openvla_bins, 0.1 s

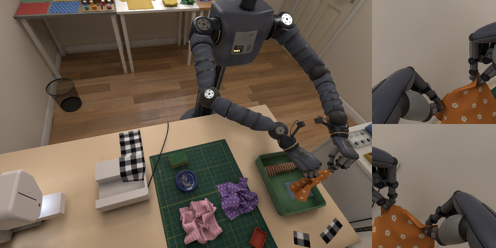R 501 205 728, 41 80 43, 38 27 -88, 0, tips 16 36 126, 22 50 126, 6 45 62, -10 43 56, -22 42 51. L 602 186 751, -27 92 28, -11 -32 94, 0, tips 17 -37 125, 17 -50 125, 6 -45 63, -10 -43 56, -22 -42 51. Base. Camera 1677, 8 -58 -81

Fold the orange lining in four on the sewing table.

129 132 125 126 128 128 0 128 128 128 128 128 128 128 128 128 128 128 128 128 128 128 129 132 125 126 129 127 0 128 128 128 128 128 128 128 128 128 128 128 128 128 128 128 128 128 128
